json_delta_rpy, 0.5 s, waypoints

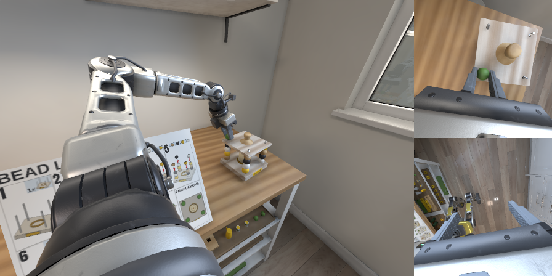R 305 -352 446, 0 0 -100, 0 -100 0, 110. L 430 535 159, 41 3 -91, 7 -100 0, 26. Base. Head 62 30. Camera 83 80 466, 41 77 -50, 88 -47 0

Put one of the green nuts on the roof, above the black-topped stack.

{"right": {"position": {"x": 0.3, "y": 0.3, "z": 0.0}}, "left": {"position": {"x": -0.9, "y": 0.6, "z": -5.0}, "rotation": {"roll": -0.1, "pitch": 0.1, "yaw": -1.3}, "grip": 0.11}, "head": {"pan": -0.1, "tilt": 0.0}}
